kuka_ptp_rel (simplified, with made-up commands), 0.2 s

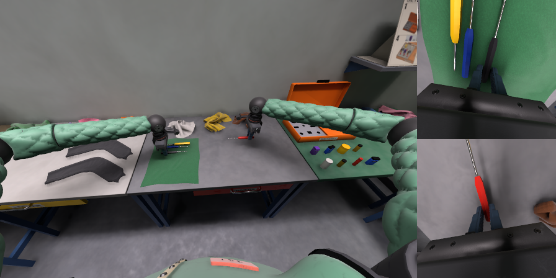R joints 77 57 -89 109 79 -82 -37, 727 -306 867, 0 0 -100, 100 -1 0, 15. L joints 78 48 -97 112 76 -78 -25, 694 194 817, 0 0 -100, -100 0 0, 20. Torso joints 678. Base. Head -5 44. Camera 145 -8 1441, 71 -6 -70, -9 -100 0

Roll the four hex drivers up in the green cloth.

R: PTP_REL {A1 -0.11, A2 -1.14, A3 0.14, A4 0.26, A5 -0.24, A6 -0.33, A7 1.37}
R: GRIP(0.0)
L: PTP_REL {A1 0.45, A2 0.13, A3 0.36, A4 0.36, A5 0.52, A6 -0.57, A7 0.05}
